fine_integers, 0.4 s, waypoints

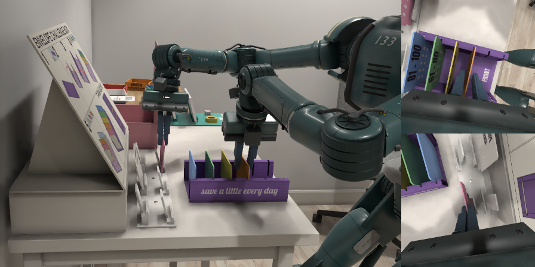R 564 -133 76, 5 27 -96, 100 -1 5, 1. L 390 13 70, 0 -32 -95, -100 -1 1, 18. Base. Camera 630 999 414, -13 -95 -27, -99 13 4
56354,-13326,7586,-20990,-21000,-3387,141,39022,1332,7011,20511,-20346,3295,1766,0,0,0

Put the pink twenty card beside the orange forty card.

56335,-13344,8394,-20986,-21000,-3364,41,43888,1335,11344,20394,-20399,3479,1766,-1,-15,-3
